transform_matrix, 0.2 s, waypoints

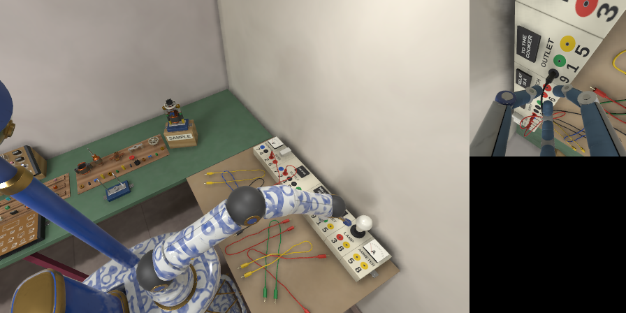R 687 -19 129, 29 34 -89, -95 20 -23, 21, tips 0 -19 147, 16 9 147, -16 9 147. Base. Camera 233 -305 1052, 24 60 -76, 88 -47 -10
matrix: -0.101 -0.951 0.292 0.687 -0.919 0.201 0.339 -0.019 -0.382 -0.234 -0.894 0.129; gripper: 0.021; thumb: 0.000 -0.019 0.147; index: 0.016 0.009 0.147; middle: -0.016 0.009 0.147
base: 0.000 0.000 0.000

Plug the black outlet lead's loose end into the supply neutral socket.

matrix: -0.154 -0.959 0.237 0.661 -0.930 0.222 0.294 -0.007 -0.335 -0.176 -0.926 0.158; gripper: 0.022; index: 0.016 0.009 0.146; middle: -0.016 0.009 0.146
